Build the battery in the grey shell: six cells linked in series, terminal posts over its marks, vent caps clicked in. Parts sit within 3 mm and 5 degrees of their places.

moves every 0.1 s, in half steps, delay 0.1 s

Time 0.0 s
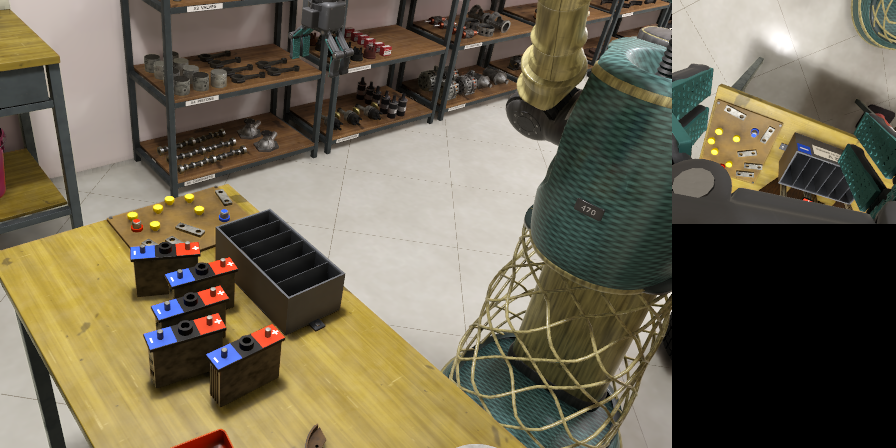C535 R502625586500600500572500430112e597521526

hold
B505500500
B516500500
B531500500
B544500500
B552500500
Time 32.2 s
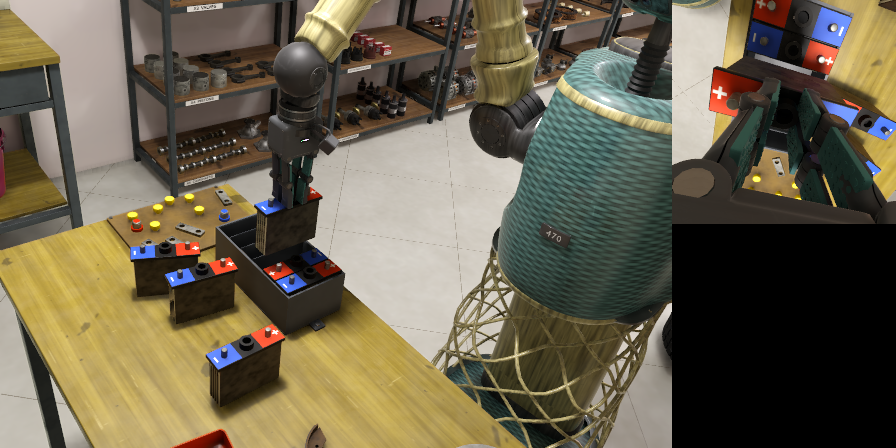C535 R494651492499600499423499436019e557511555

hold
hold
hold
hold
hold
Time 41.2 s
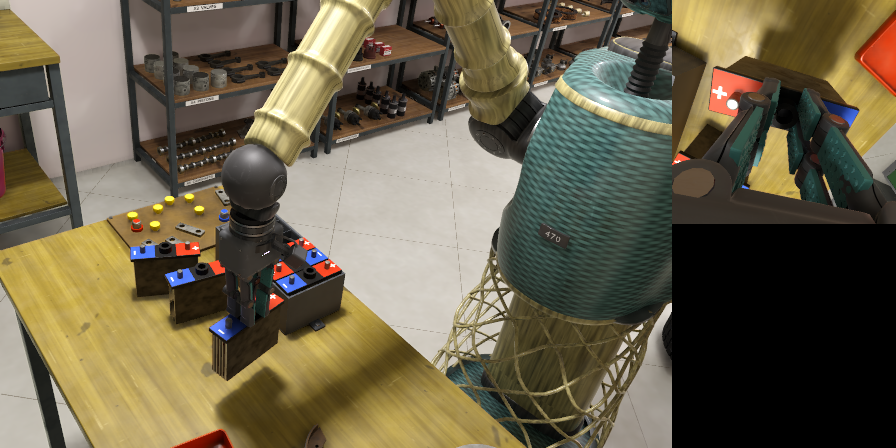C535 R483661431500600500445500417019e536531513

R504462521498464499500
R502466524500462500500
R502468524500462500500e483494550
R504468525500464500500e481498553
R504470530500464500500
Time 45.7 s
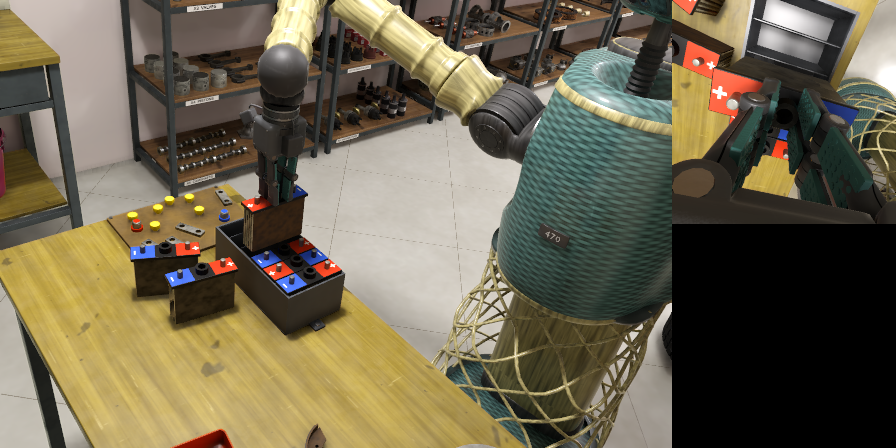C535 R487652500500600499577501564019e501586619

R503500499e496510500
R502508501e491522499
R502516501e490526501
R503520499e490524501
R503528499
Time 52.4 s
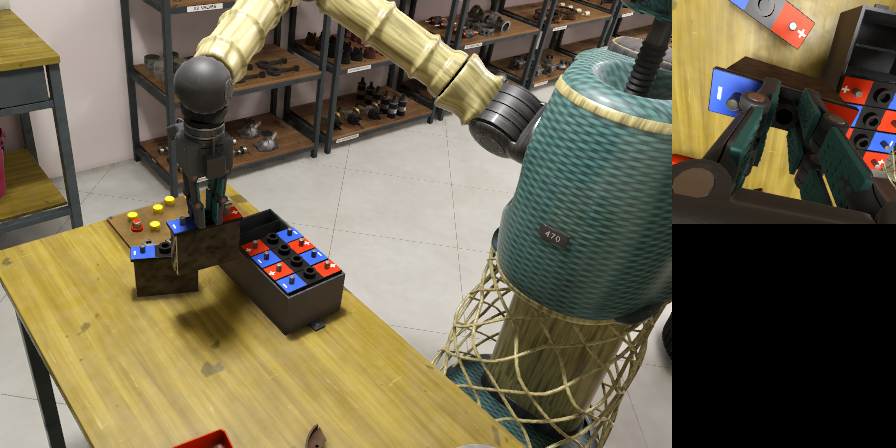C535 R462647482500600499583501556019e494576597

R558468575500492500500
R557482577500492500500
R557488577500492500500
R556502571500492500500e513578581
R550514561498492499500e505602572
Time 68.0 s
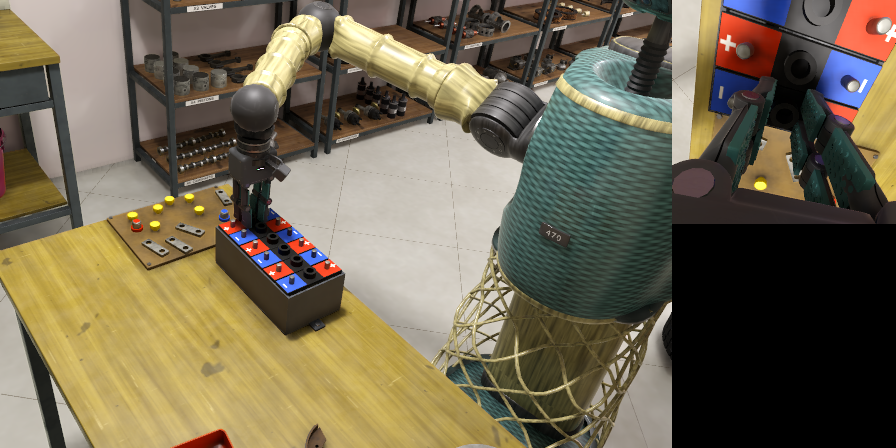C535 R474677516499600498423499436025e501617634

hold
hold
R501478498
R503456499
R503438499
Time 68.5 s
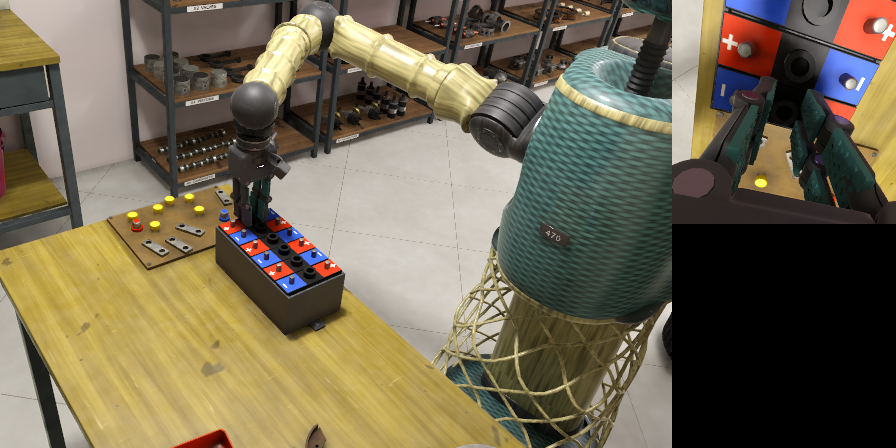C535 R474673516499600499423499436025e501616634

R503432499
R501442498
R500464500
R500484500
hold
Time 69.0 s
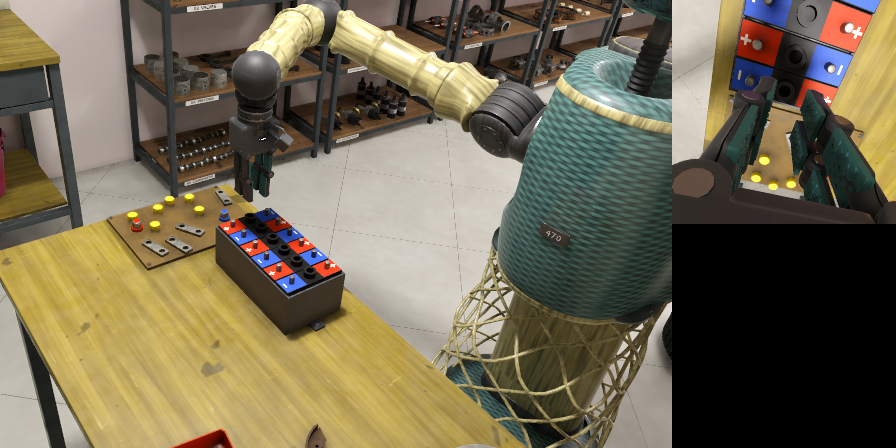C535 R474661516499600498423499436025e501613634

R501498498
hold
hold
hold
R500500500
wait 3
B500500496
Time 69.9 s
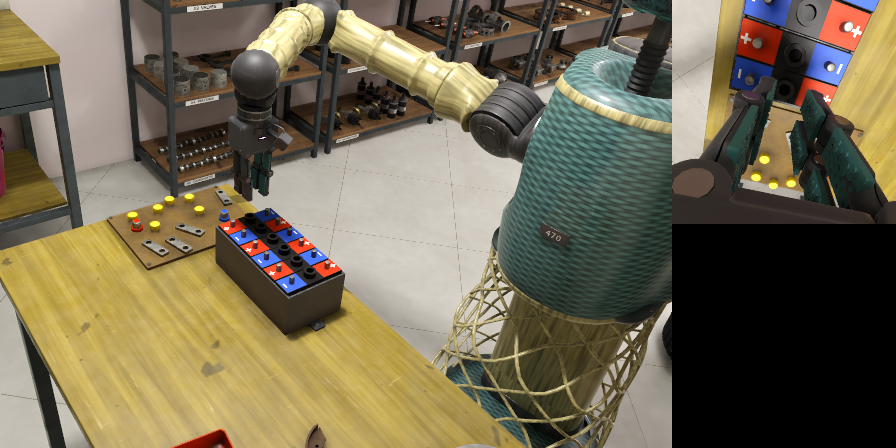C535 R474661516499600499423499436025e501613633

B500500485
B500500469
R501498503 B500500454
R501498503 B500500442
R501498503 B500500435
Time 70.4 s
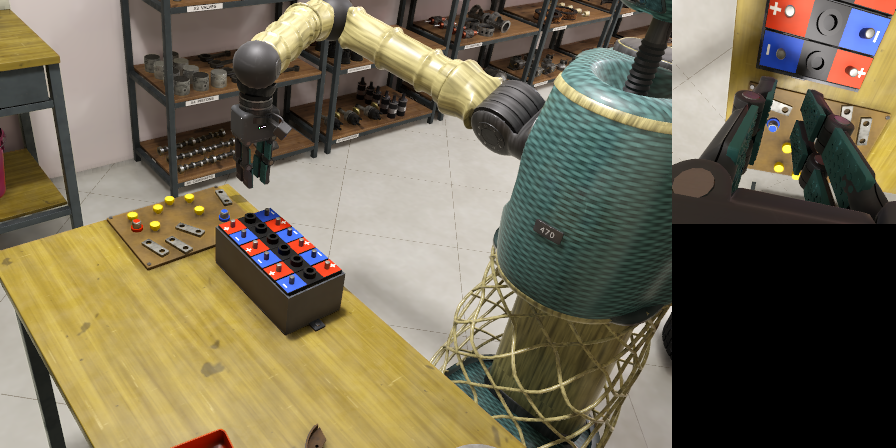C535 R473661536499600499417499445025e516613653

B500500432
R503500499500502500500 B500500432
B500500438
B500500447
B500500460
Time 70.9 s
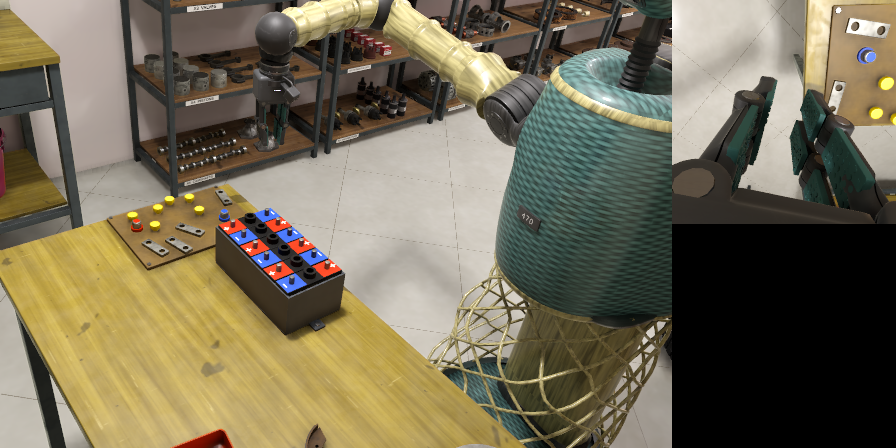C535 R481661581499600499405499468025e549614683

R500498496 B500500476
R499498495
R499498495
hold
R501500498500498500500
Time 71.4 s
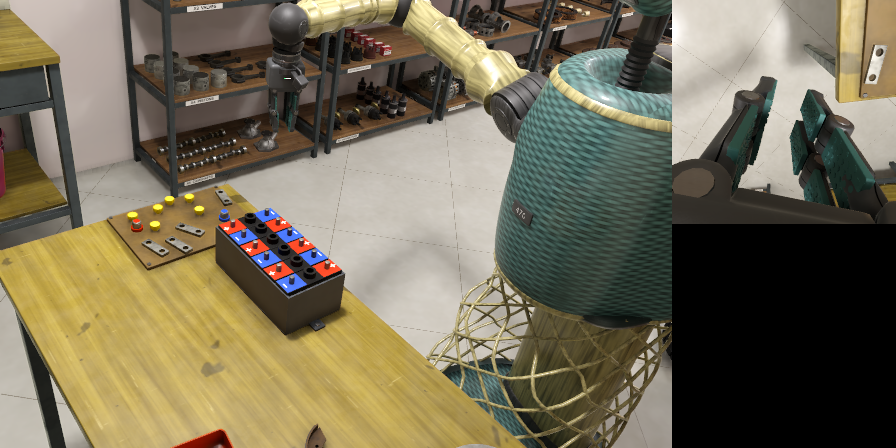C535 R484661591499600499404499473025e556613688

hold
hold
R501498498
hold
hold
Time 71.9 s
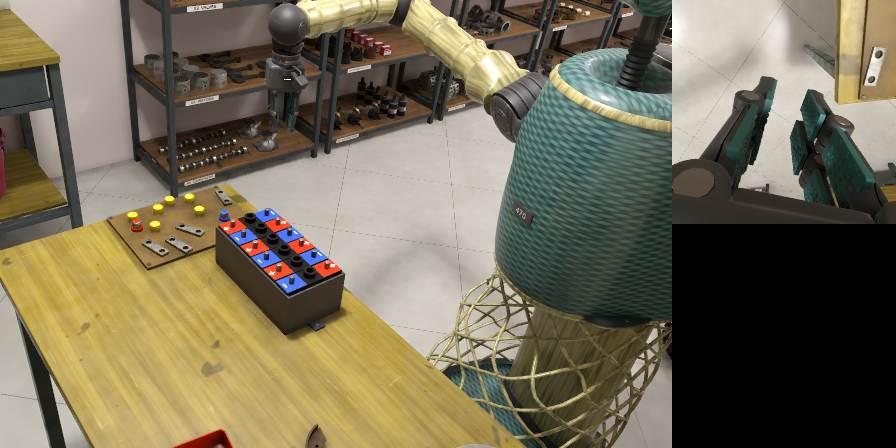C535 R484661591499600499404499473025e556613687

R481492485500498500500
R460486470500494500500
R441490454500492500500
R430502446500490500500
R426516444502490501500e439436434
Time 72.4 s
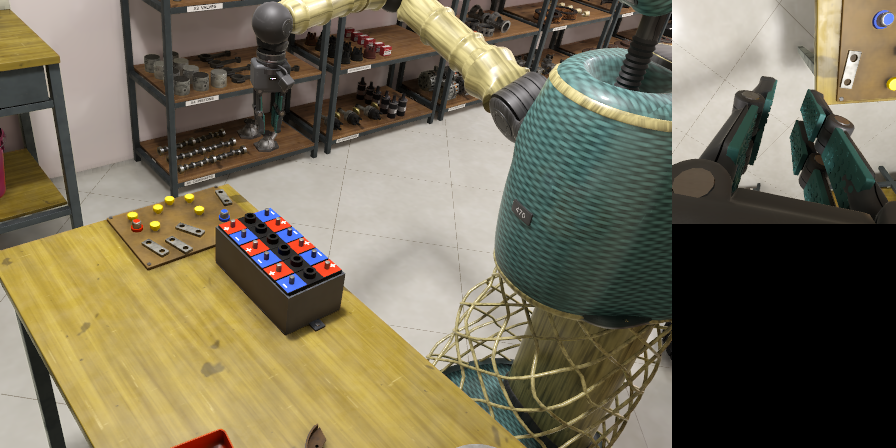C535 R472660582500600499406499467025e546597677

R428532449501490503500
R435552456499490502500
R446566462499490502500
R460578470499488502500e457506459
R471586479499488502500e461520468
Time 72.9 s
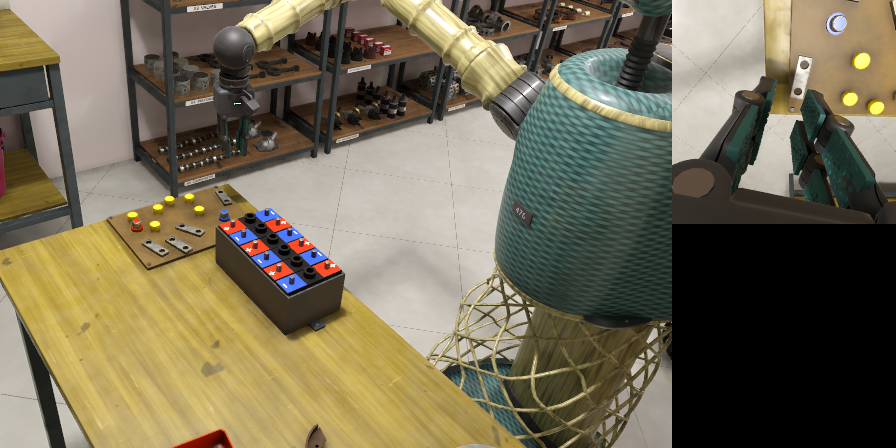C535 R455675570500600500409500457025e530590660

R482588487499490502500e470526480
R489584491499492502500
R496566495499492502500
R501546498
R502522501499498502500
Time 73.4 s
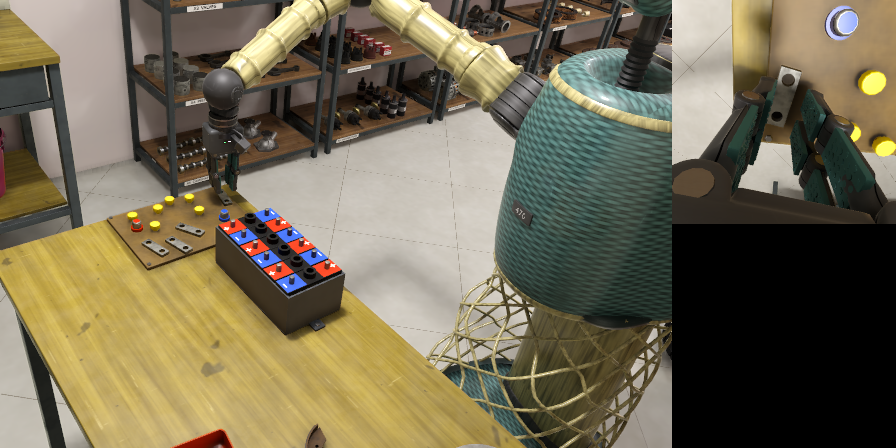C535 R452695568500600499413499451025e524594655

R502506501
hold
hold
R503512499500500500503
R502524501
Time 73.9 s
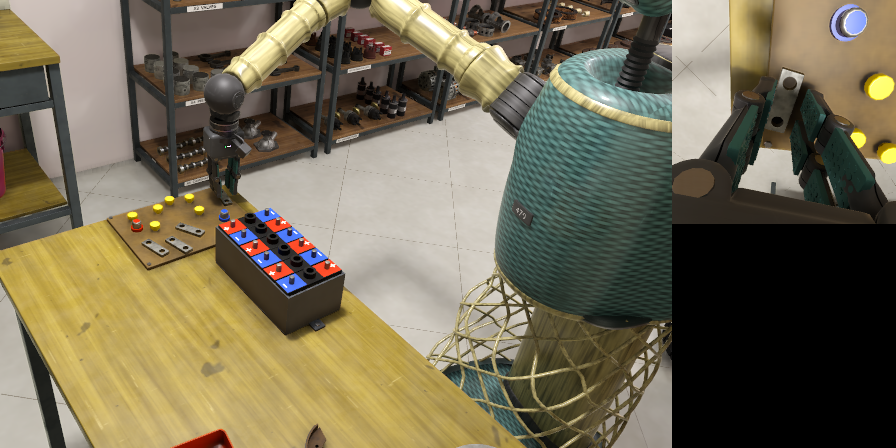C535 R452696568499600499413499451026e524595655

R500524500
R499516497
hold
hold
hold
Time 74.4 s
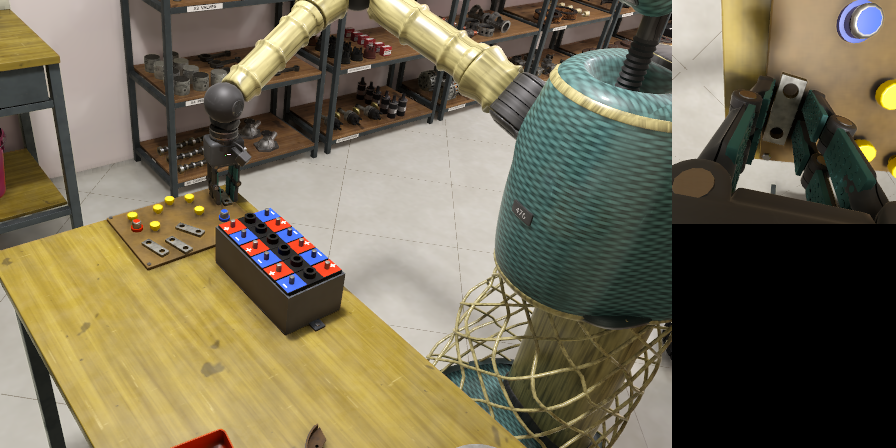C535 R452700568499600499413499451028e523596654

R502500501500500500472
hold
hold
R501498498
hold
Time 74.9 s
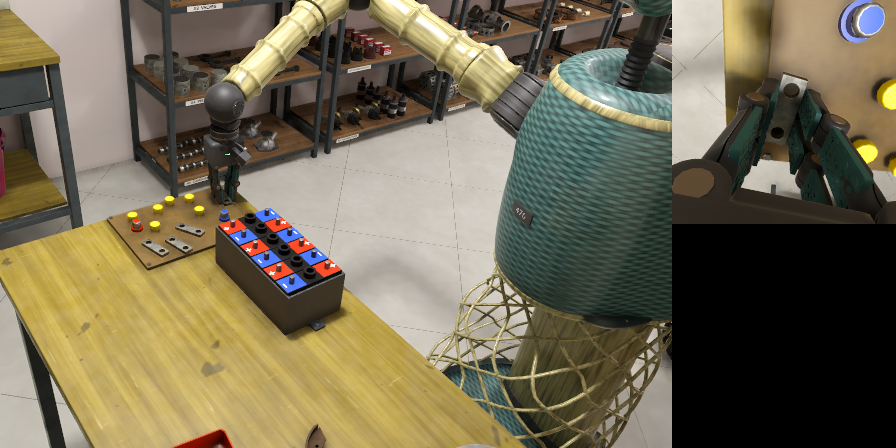C535 R452700568499600499413499451020e523596655

hold
R501476498e507500508
R503452495e511490509
R508428482500498500500e511478502
R515416467500496500500e507472495
R522418446500496500500
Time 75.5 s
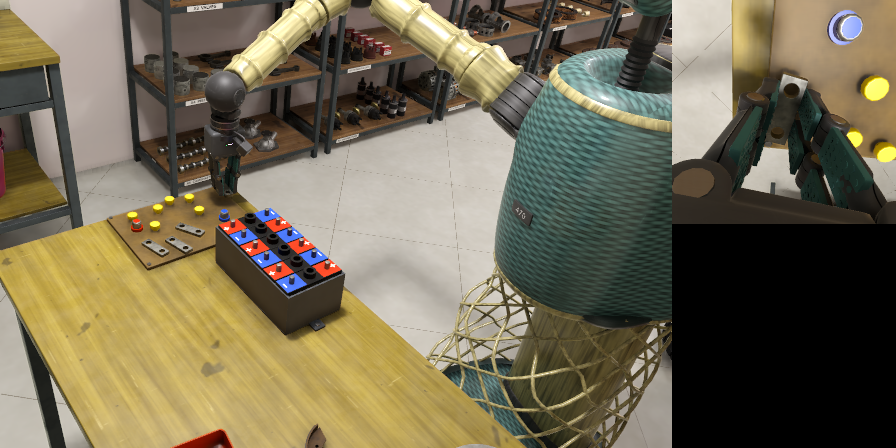C535 R454689566499600499414498450020e525592656

R531432430501496498500
R535448419501496498500e484460456
R538458414500496500500e482466455
R540466410500494500500e479466449
R543474409e477466443
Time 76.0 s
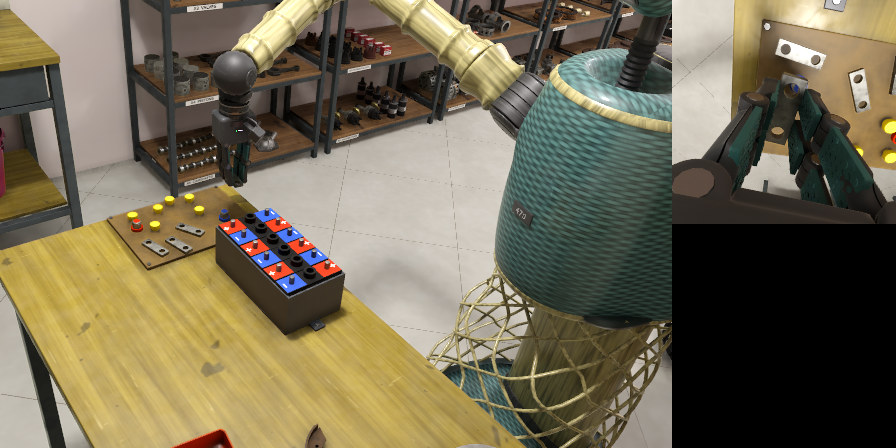C535 R463673545499600499416499446020e521581644

R542480407498496499500e478468439
R542484407498496499500e477472436
R542486407500496500500e477474431
R542490407500496500500e478474430
R541490406497494501500e479476428
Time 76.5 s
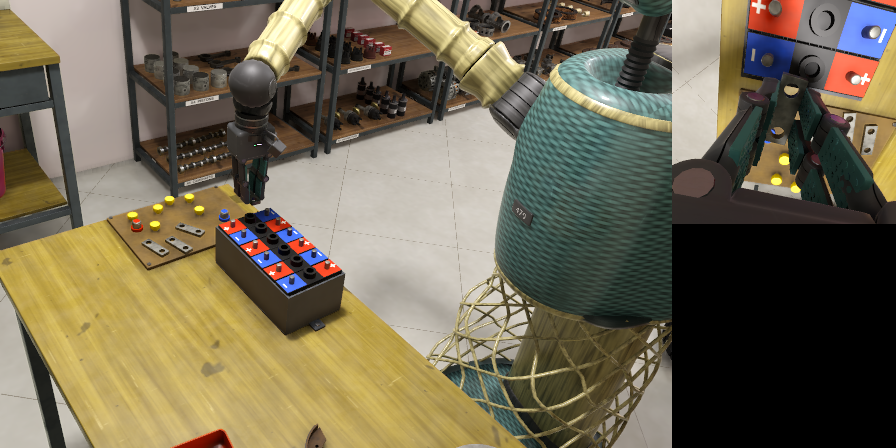C535 R476669517499600500418499442020e515573625

R541492406e481478424
R542496407498496499500e482482420
R542498407500496500500e483484418
R542498407500496500500e484486417
R541502408498496499500e486488416
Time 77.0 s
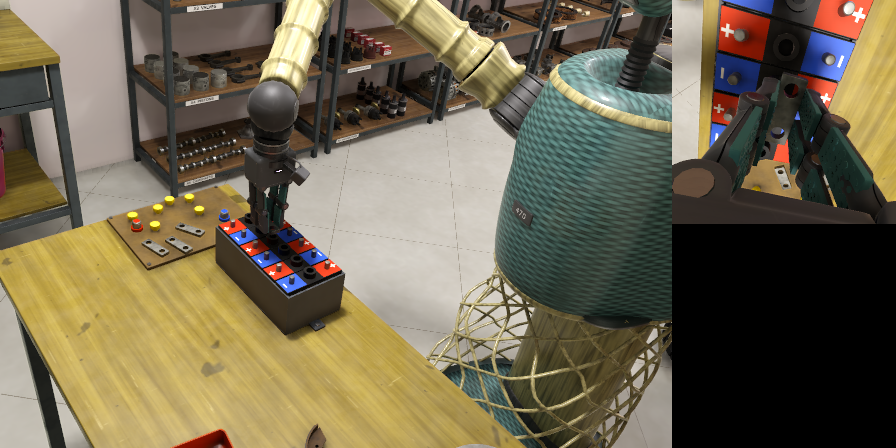C535 R486668494499600499420499439020e510568602

R540506410498494499500e488492417
R535510419e491498423
R527516442499498502500e494502443
R515520470
R506512490498498499500
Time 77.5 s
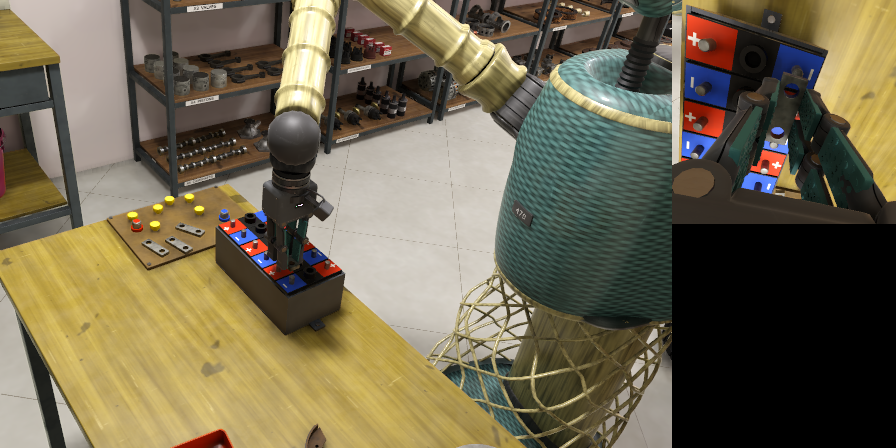C535 R496671474499600499423499437020e507567584

hold
hold
hold
R500500500
R500504500
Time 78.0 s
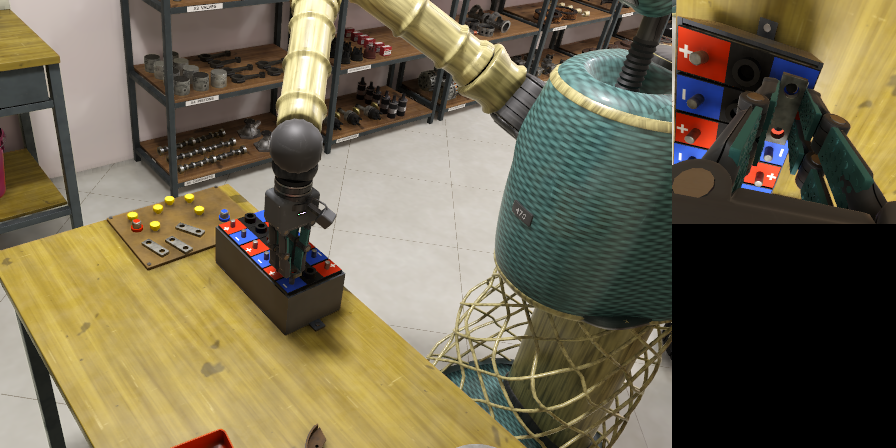C535 R496672473500600499423499436020e507567584

R498506499
R498508499
R500510500
R502510501
R502508501
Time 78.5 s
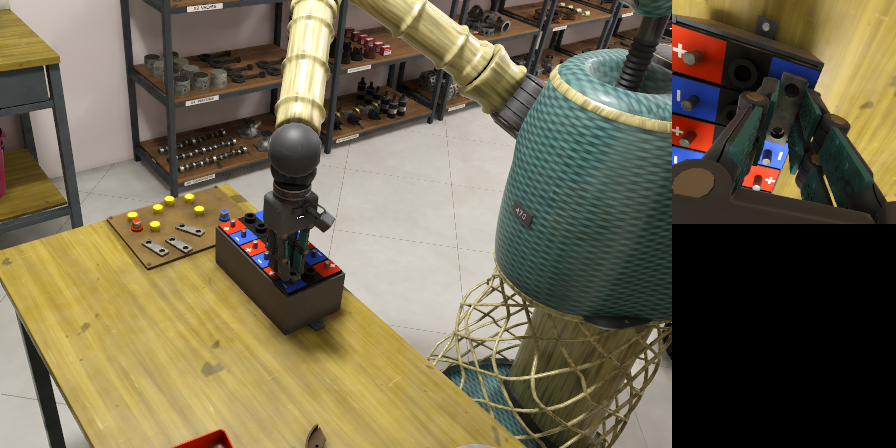C535 R496674473500600499423499436020e507568583

R501508498
R501510498
R501510498
R500508500
hold
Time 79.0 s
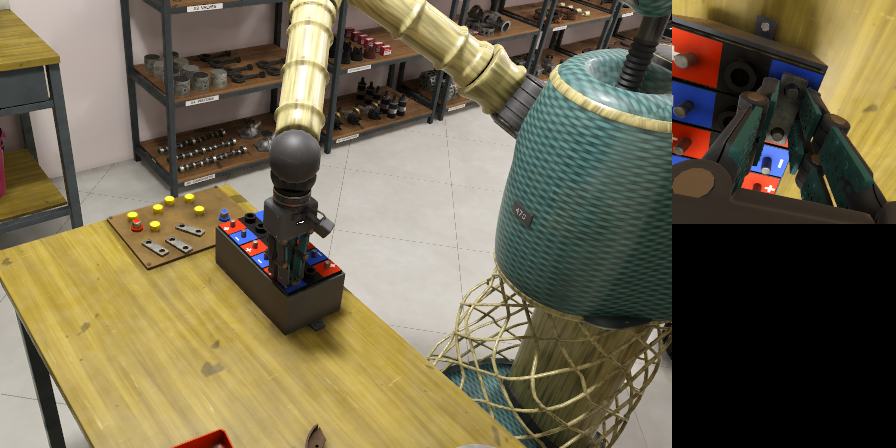C535 R496677473500600499423499436020e506569582

hold
hold
R500500500500500500510
R501500498500500500503
hold
hold
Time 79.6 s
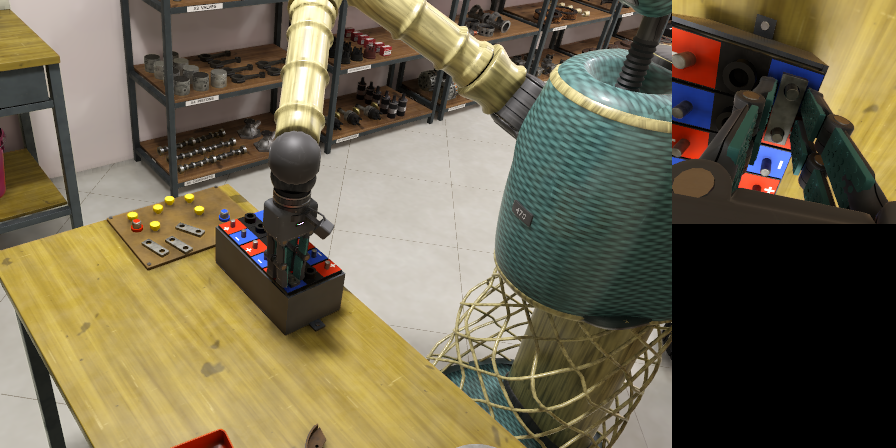C535 R496677473500600499423499436023e506569582

R502500501
Re495506504
R500500500
hold
hold
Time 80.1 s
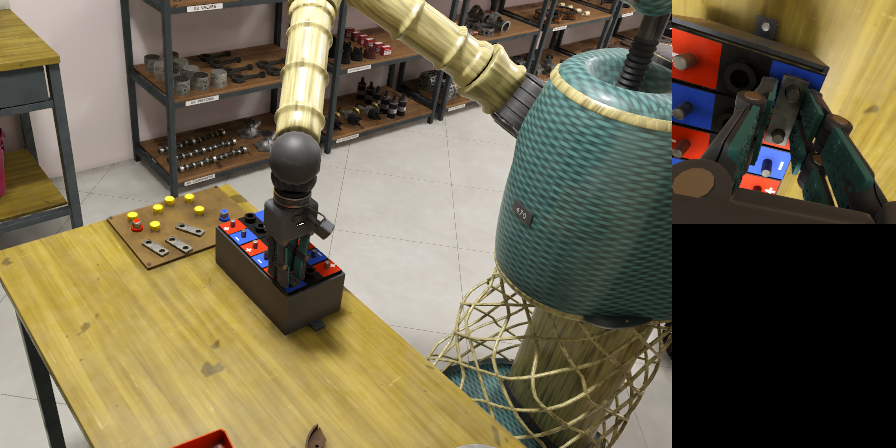C535 R496678473500600499423499436023e506570582

hold
R500468500500498500500
R498442503500492500500e514480520
R489442526500478500500e510490543
R476462553500468500500e504506565
